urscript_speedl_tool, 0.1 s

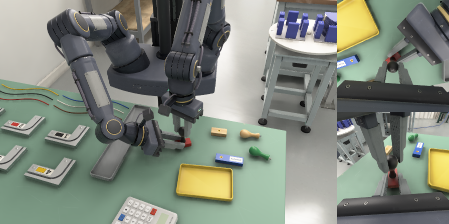R 3 637 581, 86 48 20, 23 1 -97, 24. L 15 587 582, 0 100 0, -79 0 61, 26. Camera 658, -3 66 75, 100 5 0

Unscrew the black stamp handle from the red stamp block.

speedl(in_tool([0.000, 0.000, 0.000, 0.00, 0.00, 0.00]), a=5) # right
rq_move(255) # right
speedl(in_tool([0.000, 0.000, 0.000, 0.00, 0.00, 0.00]), a=5) # left
rq_move(160) # left
